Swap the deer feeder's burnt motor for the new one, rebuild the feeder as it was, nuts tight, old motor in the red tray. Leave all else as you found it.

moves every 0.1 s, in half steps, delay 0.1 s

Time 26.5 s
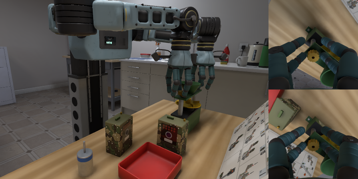C514 R538531377500600500494500600030t519477631i519523631m481522631r481477631e466478351 L570531405500600500506500400029t519523631i519477631m481480631r481520631e570481481

Lm500509497r500491497
Lm500509497r500491497
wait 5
Rm500495500r500504501
Rm500491498r500509498
Rr500509498
Rm500491497r500509497
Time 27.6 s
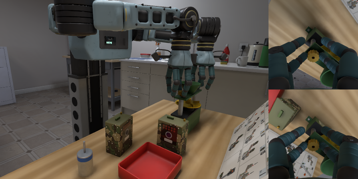C514 R538531377500600500494500600030t519477631i519523631m481519631r481481631e466478351 L570531405500600500506500400029t519523631i519477631m481481631r481519631e570481481

Rm500491497r500509497
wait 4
R500498497500474500500 L498498506500472500500
R501498493500442500500 L496498510500442500500
R503498487500404500500 L493498518500404500500e504502511
R507498482500378500500 L489498519500378500500e504502514
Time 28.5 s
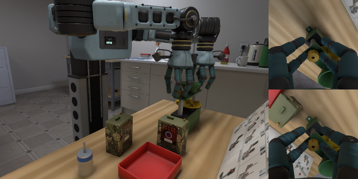C514 R538531376500600500471500596030t519477631i519523631m481518631r481481631e466478351 L569531406500600500529500404029t519523631i519477631m481481631r481519630e570481482

R510498482500360500500 L484498521500360500500
R514498483500352500500 L481498518500352500500
R518498489500352500500e516492509 L478496516502350501500
R519496493500356500500e518490510 L477496512499354502500
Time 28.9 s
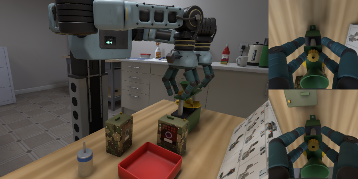C514 R540531373499600500414499551030t519477631i519523631m481518631r481481631e467478352 L567531408501600500586499450029t519523631i519477631m481482630r481519630e571482485

R518496497500370497500e516490509 L478496507499370502500
R517494499500390497500 L482494505500392500500
R510490501500426497500 L487490502502428501500
R504486501 L492486501502460501500
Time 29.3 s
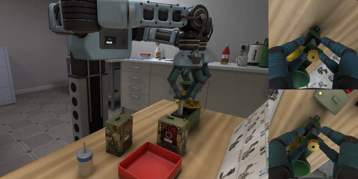C514 R543530372500600500400500491030t519477631i519523631m481518631r481481631e469476353 L564530409500600500600500509029t519523631i519477631m481481630r481519630e571483485

R500480500500484500500 L496482502
R499476502 L499478502
R499478502 L499478502
R496478505500502500500 L502476501500502500500
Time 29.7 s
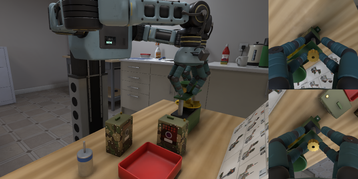C514 R544527372500600500401500484030t519477631i519523631m481518631r481481631e469475353 L564528409500600500599500517029t519523631i519477631m481481630r481519630e571483485

R481464513500516500500 L513462501500516500500
R464450527500530500500 L531450501500532500500
R436462545500544500500 L564466500500544500500
R414490563500550500500 L589496501498550499500
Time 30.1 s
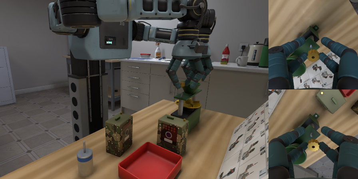C514 R540522375500600500400500495030t519477631i519523631m481518631r481481631e467473352 L568522409500600500600500504029t519523631i519477631m481481630r481519630e571480484

R403530569500552500500e450518475 L598540500498550499500
R404564568502552501500e449526477 L595572501498552499500
R417594558502552501500 L578600502498552499500
R431614549502554501500 L560616502500552497500e492534491
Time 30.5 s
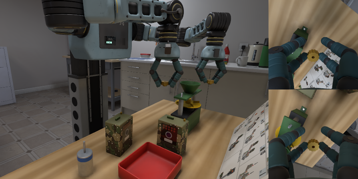C514 R526529385501600499403501523030t519477631i519523631m481518631r481481631e459476348 L583530409499600500597501477030t519523631i519477631m481482630r481519630e571482484

R449628538502554501500 L541626501500552497500
R462634528502554501500 L527630502500552497500
R474632517502552501500 L516626503498554499500
R484626512502548501500 L509620502498550499500
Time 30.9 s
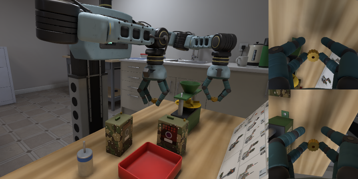C514 R519549390500600500413500550030t519477631i519523631m481518631r481481631e456485348 L589549409499600501587501451030t519523631i519477631m481482630r481519630e569488482

R491614508500536500500 L502612501498538499500
R495602503 L499602502
R496570502 L497572503
R497540500 L497542503
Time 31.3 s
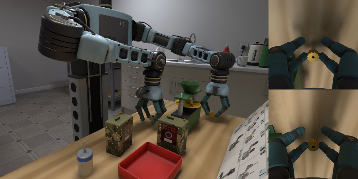C514 R518565390499600500422500562030t519477631i519523631m481518631r481481631e456493350 L589565409499600501578501438030t519523631i519477631m481482630r481519630e566494480

hold
hold
L497500500498500499500
hold
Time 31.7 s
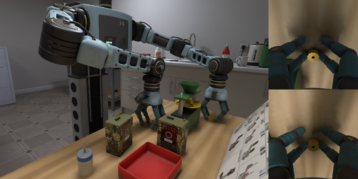C514 R518567390500600500422500563030t519477631i519523631m481518630r481481631e456494350 L589567409500600500578500438030t519523631i519477631m481482630r481519630e566495480

Rm500494498r500506498 Lm500506498r500494498
R499498502m500498499r500502499 Lm500502499r500498499
Rt500499500i500501500m500501500r500499500 L499498502t500501500i500499500m500499500r500501500
R499496502t500498500i500502500m500503500r500498500 Lt500504500i500496500m500497500r500503500
R499490502t500499500m500502500 L499492502t500506500i500494500m500495500r500505500
R499460502i500502500r500499500 L499470502t500516500i500484500m500480500r500520500
R499426502m500503500r500497500 L499446502t500517500i500483501m500478501r500522501
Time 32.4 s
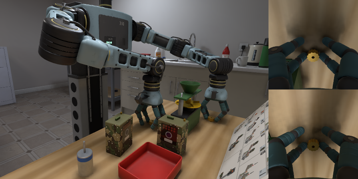C514 R518567390500600500422500563033t519475631i519524631m481521631r481479631e456493350 L589567409500600500578500438038t519527631i519473631m481478630r481522630e566495480

R499404502m500503500r500496500 L499422502i500486500
R497402500m500503500e499456489 L497408503m500491500r500509500e516458509
R497428500e504464493 L497402503
R499458502 L499398502i500499500
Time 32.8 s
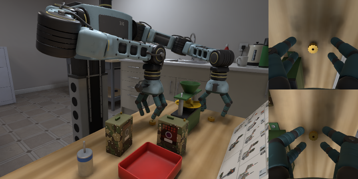C514 R518553390501600500422501563034t519475631i519525631m481524631r481476631e455487348 L589556409500600500578500438069t519543631i519458631m481458631r481542631e569490483

R499482502502500501500 L494390500
Rt500499500 L490380496
Rm500501500 L477374490
L460374481
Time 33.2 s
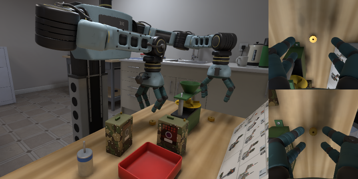C514 R518550391500600500422500562034t519475631i519525631m481524631r481475631e455486348 L588539408500600500578499438070t519543631i519457631m481457631r481543631e570483483

L440384472
L421398463e490452460
L403418453e482464450
L392438448e478470441
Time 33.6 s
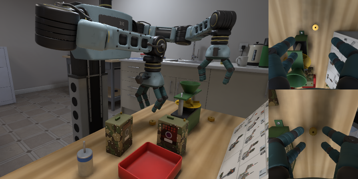C514 R518550391500600500422500563035t519475631i519525631m481525631r481475631e455486348 L580522404500600500578499438070t519543631i519457631m481457631r481543631e569476479

L383460443e471480435
L381480441e467490434
L395512451
L415542460
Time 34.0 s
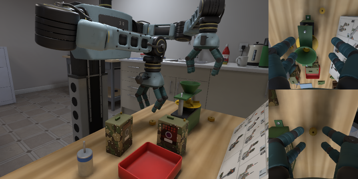C514 R518550390500600500422500563035t519475631i519525631m481525631r481475631e456486348 L563515395500600500578500438070t519543631i519457631m481457631r481543631e565474469

L446566477
L472574489
L489556498
L496534502
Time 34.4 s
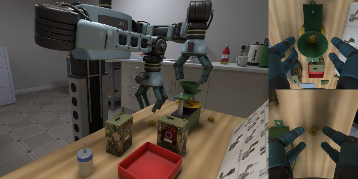C514 R518550390500600500422500562035t519475631i519525631m481525631r481475631e455486348 L554525391500600500578500438070t519543631i519457631m481457631r481543631e563479466

hold
hold
hold
hold
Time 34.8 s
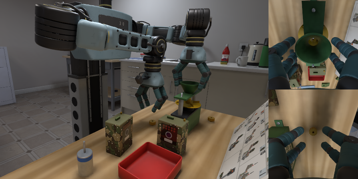C514 R518550390500600500422500563035t519475631i519525631m481525631r481475631e455486348 L554528391500600500578500438070t519543631i519457631m481457631r481543631e563480466

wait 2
Lt500489500i500512500m500512500r500488500
hold
Lt500489500i500512500m500512500r500488500
Lt500499499i500503499m500503499r500497499
Lt500494498i500511498m500511498r500490498
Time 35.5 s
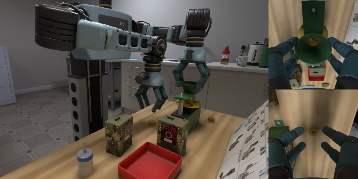C514 R518550390500600500422500563035t519475631i519525631m481525631r481475631e455486348 L554528391500600500578500438054t519535632i519465631m481465631r481535631e563480466

Lt500489497i500519496m500519496r500482496
Lt500488498r500481496
Lr500482497
Lt500490499
Lr500483497
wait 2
R499476502t500501500i500497499m500499500r500502500 L499472502
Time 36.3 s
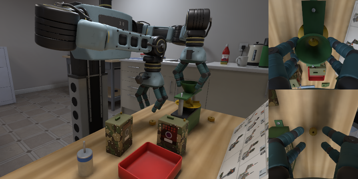C514 R518550390500600500422500563035t519475631i519525631m481525631r481475631e455486348 L554528391500600500578500438050t519533630i519467631m481467631r481533630e563480466

R499452502t500506499i500489497m500491498r500510498 L499446507
R499428502t500501500i500497500m500498500r500502500 L503424530
R499414502t500507498i500489497m500489497r500511497 L510422559
R508398497t500501501i500502501m500500501r500499501 L519448596
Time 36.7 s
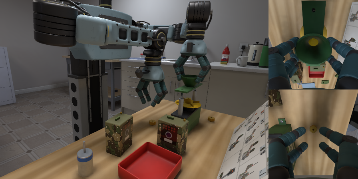C514 R518541390500600500422500563025t519478630i519519630m481520630r481481630e455483347 L554519393500600500578500438050t519533630i519467631m481467631r481533630e565476469

R519388487t500505499i500494498m500494499r500507498 L525484623
R542394470t500499501i500504502m500504502r500496502 L529524637e545518624
R563410452r500496501 L528556636
R583438435 L524584622
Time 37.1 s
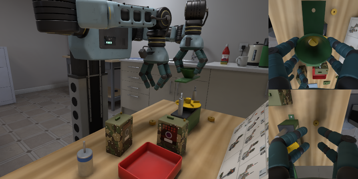C514 R523525386500600500422500563022t519480631i519518630m481519631r481482630e458476347 L559519412501600499578499438050t519533630i519467631m481467631r481533630e572478487

R594466426 L518608604
R587504430 L514626581
R571540443i500501500e540508521 L508638560
R543570463 L504640541
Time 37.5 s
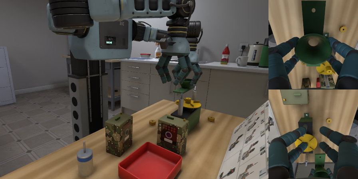C514 R537523376499600501422499562025t519479631i519520631m481521631r481479631e465475351 L562537426500600499578500438050t519533630i519467631m481467631r481533630e573485502

R521588482 L500634524
R505592491 L498622514
R500588497 L498604506
R497564500 L497572503
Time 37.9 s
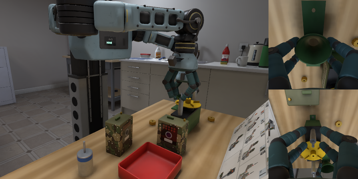C514 R540536373499600501422499562025t519479631i519521631m481521631r481479631e467480352 L562557429500600500578500438050t519533630i519467631m481467631r481533630e571493504

L499540502
hold
hold
hold
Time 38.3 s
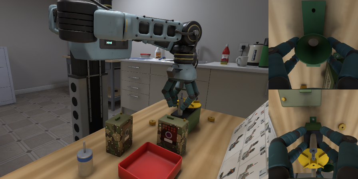C514 R540541374500600500422500562025t519479631i519521631m481521631r481479631e466482352 L562562429500600500578500438050t519533630i519467631m481467630r481533630e570495504

hold
R500500500 Lt499493499i501513498m501513498r501487498
L499498502t500498500i500504500m500504500r500496500
L497496500t500501500i500499500m500499500r500501500
L497492500t500503500i500497500m500497500r500503500
L497474500t500505500i500495500m500495500r500505500
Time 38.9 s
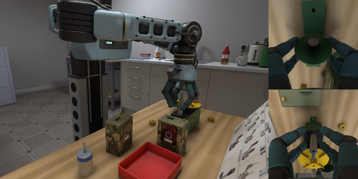C514 R540541373500600500422500563025t519479631i519521631m481521631r481479631e466482352 L562562429500600500578500438053t519535630i519465631m481465631r481534631e570495504

L499454502t500507500i500493500m500493500r500507500e507476501
L499444502t499507500i500493500m500493500r500507500
L499444502i500495500m500495500r500506500
L497460500t499501500i500499500m500498500r500502500
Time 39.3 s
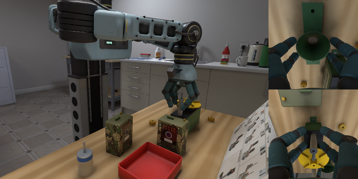C514 R540541373500600500422500563025t519479631i519521631m481521631r481479631e466482352 L562556429500600500578500438068t519542630i519458631m481459631r481541631e571491505

Lt500499500i500501500m500501500r500499500
hold
hold
Li500501500
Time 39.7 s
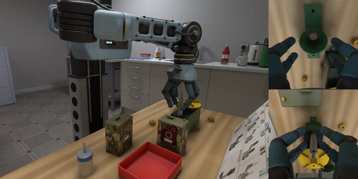C514 R540541373500600500422500563025t519479631i519521631m481521631r481479631e466482352 L562552429500600500578500438067t518542630i519458631m481458631r481541631e572490505

hold
L499494502t500493500i500506500m500507500r500493500
L499472502t500487500i500512500m500513500r500487500
L499444502t500487500i500512500
L499416502t500488500i500512500m500512500r500488500
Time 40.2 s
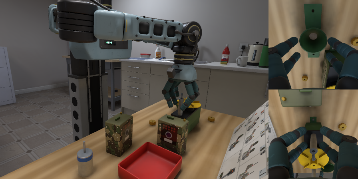C514 R540541373500600500422500562025t519479631i519521631m481521631r481479631e466482352 L562549429500600500578500438048t518531631i519467631m481468631r481532631e572489505

L498398499t500490500i500512500m500511500r500489500
L502382489t500497500i500505499m500505499r500495499
L508374470t500497500i500504500m500503500r500497500
L517388435t500498500i500504499m500504499r500496499
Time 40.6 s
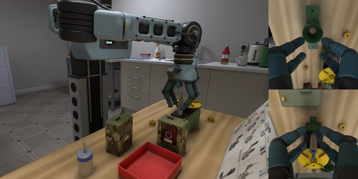C514 R540541374500600500422500563025t519479631i519521631m481521631r481479631e466482352 L562532428500600499578499438031t518523631i519476631m481476630r481523630e573484503

L525414405t500492498i500512497m500512497r500488497
L527466393t500499500i500502500m500502500r500498500
L524514399t500494499i500509498m500509498r500491498
L517556432t500503502i500496502m500496502r500504502e484512439
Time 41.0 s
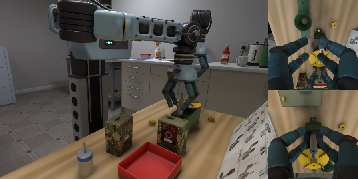C514 R540541373500600500422500563025t519479631i519521631m481521631r481479631e466482352 L567524413499600501578501438020t518519630i519482630m481483629r481517629e572480488

L509582463
R497498503 L503592487
L500588497t500501500
L499564502
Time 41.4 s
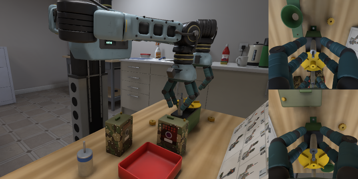C514 R540541373500600500422500562025t519479631i519521631m481521631r481479631e466482352 L568536408499600501578501438025t518521631i519479631m481480631r481520631e570484484

L499536502r500501500
hold
hold
hold
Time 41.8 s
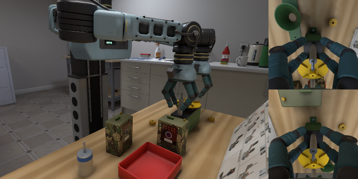C514 R540541373500600500422500563025t519479631i519521631m481521631r481479631e466482352 L568541408500600500578500438025t518521631i519479631m481479631r481521631e570486485

L499500502
Lm500504501r500497501
Lm500508498r500492498
Lm500508498r500492498
Lm500508497r500492497
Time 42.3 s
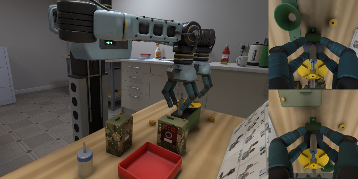C514 R540541373500600500422500563025t519479631i519521631m481521631r481479631e466482352 L568541408500600500578500438025t518521631i519479631m481485630r481516630e570486485

Lm500508497r500492497
Lm500508497r500492497
hold
hold
hold
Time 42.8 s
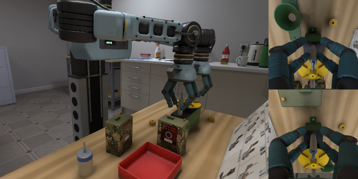C514 R540541373500600500422500562025t519479631i519521631m481521631r481479631e466482352 L568541408500600500578500438025t518521631i519479631m481486630r481514630e570486485

hold
Rm500494499r500505500
Rm500492498r500508498
Rm500492498
Rm500492498r500508498
Rm500493498r500507498
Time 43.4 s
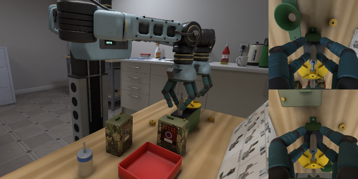C514 R540541373500600500422500563025t519479631i519521631m481515630r481485630e466482352 L568541408500600500578500438025t518521631i519479631m481486630r481514630e570486485

Rm500492497r500507497
hold
hold
Rr500507498
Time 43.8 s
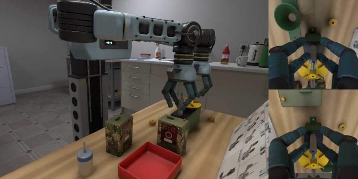C514 R540541373500600500422500563025t519479631i519521631m481514630r481486629e466482352 L568541408500600500578500438025t518521631i519479631m481486630r481514630e570486485

hold
hold
R499494502 L499494502
R499488502 L499488502
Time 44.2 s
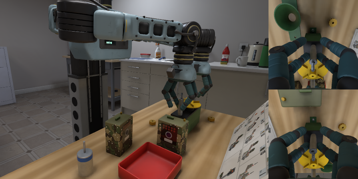C514 R540541373500600500422500563025t519479631i519521631m481514630r481486630e466482352 L568541408500600500578500438025t518521631i519479631m481486630r481514630e570486485

R499482502 L499482502
R497476500 L499476502
R497458500 L499458502
R497438500 L499438502
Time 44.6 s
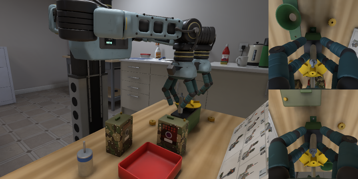C514 R540538373500600500422500563025t519479631i519521631m481514630r481486630e466481352 L568538408500600500578500438025t518521631i519479631m481486630r481514630e570485485

R499420502 L497420500
R499410502 L497410500
R499404502e507454501 L497406500
R495404503 L500406503
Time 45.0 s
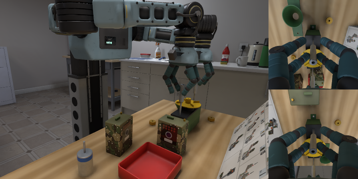C514 R540525373500600500422500563025t519479631i519521631m481514630r481486630e466476352 L568525408500600500578500438025t518521631i519479631m481486630r481514630e571480484

R478408507 L511418512
R457418513 L524436524
R425446519 L539474534
R401484525 L550514541e510498538
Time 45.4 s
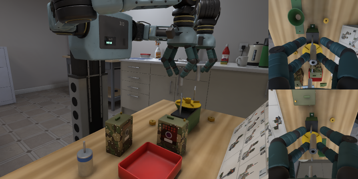C514 R535512375501600500422500562025t519479631i519521631m481514630r481486630e463470350 L571514410500600500578500438025t518521631i519479631m481486630r481514630e572476486

R391524527 L548550539e508514539
R391556527 L542574534
R405584523 L530590526
R421604521 L521596518
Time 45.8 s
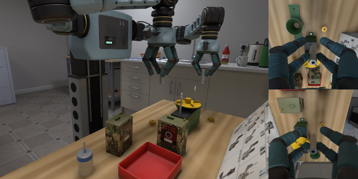C514 R519518378501600500422501563025t519479631i519521631m481514630r481486630e451473345 L578524416500600500578500438025t518521631i519479631m481486630r481514630e573479491

R440618517 L514600512
R457624513e466548497 L508600509
R472622510e479542500 L505594507
R483616507 L503588505
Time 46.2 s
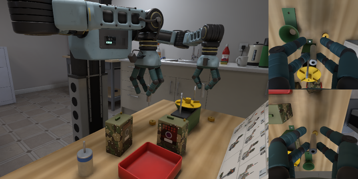C514 R512536380500600500422500563025t519479631i519521631m481514630r481486630e445481344 L580539417500600500578500438025t518521631i519479631m481486630r481514630e572485493

R490608505 L500586503
R495602503 L499588502
R496594502 L497588503
R497582500 L497580503
